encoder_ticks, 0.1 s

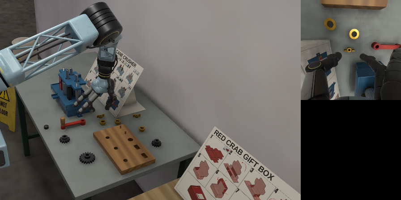R joints -3 70 42 83 -49 52 -117, 697 374 64, -10 0 -100, -99 5 10, 54, tips 0 -40 176, 30 122 160, 0 38 178, -30 124 157. Torso joints 597. Base. Camera 86 -879 973, 51 69 -52, 83 -54 10
2008,2839,2526,2998,1488,2639,722,54,0,-40,176,30,122,160,0,38,178,-30,124,157,597,0,0,2048

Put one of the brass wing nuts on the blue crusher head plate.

2005,2846,2519,2997,1482,2627,727,55,0,-40,176,30,126,156,0,38,178,-30,125,158,597,0,0,2048
